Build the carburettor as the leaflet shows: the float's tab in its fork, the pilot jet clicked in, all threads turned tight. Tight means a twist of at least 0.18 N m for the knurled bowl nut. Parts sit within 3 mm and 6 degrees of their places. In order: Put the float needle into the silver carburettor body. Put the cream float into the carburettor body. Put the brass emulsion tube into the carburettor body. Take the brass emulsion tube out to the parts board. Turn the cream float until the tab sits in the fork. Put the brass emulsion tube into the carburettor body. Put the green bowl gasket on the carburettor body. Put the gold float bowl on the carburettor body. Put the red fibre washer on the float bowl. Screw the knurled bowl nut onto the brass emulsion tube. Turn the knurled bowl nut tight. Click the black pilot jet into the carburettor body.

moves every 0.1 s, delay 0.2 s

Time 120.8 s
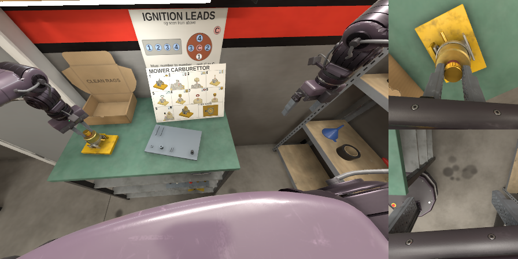C556 R598596332500600500598500519110e610507260 L371630329500600500447500415025e377543257

L500499499500553500500
L500499499500555500500
L500499499500555500500e504492504
L500499499500555500500
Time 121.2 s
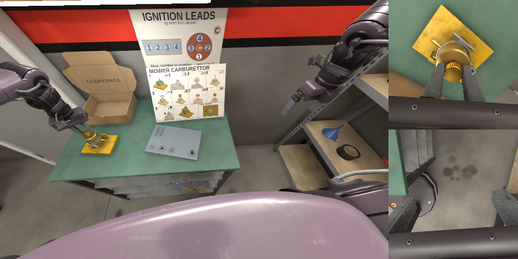C556 R598596332500600500598500519110e610507260 L371630329500600500410500456025e377541258

L500499499500555500500
L500499499500555500500e505490504
L500499499500555500500e504495505
L500499499500555500500
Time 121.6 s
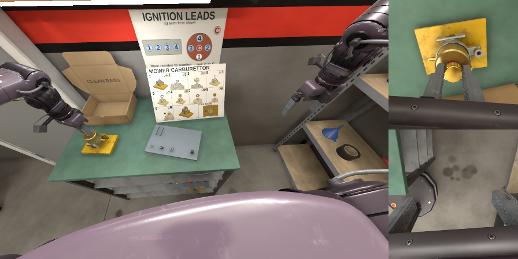C556 R598596332500600500598500519110e610507260 L371631329500600500407500537025e378538258

L500499499500555500500e501501502
L500499499500556500500
L500499499500556500500e502500503
L500499499500555500500e502502504
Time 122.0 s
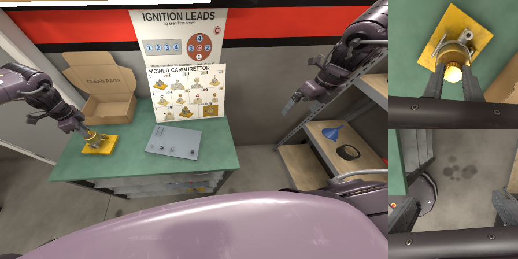C556 R598596332500600500598500519110e610508260 L372631329500600500465500594025e379537259

L500499499500555500500e501503503
L500499499500555500500
L500499499500555500500e502500503
L500499499500555500500
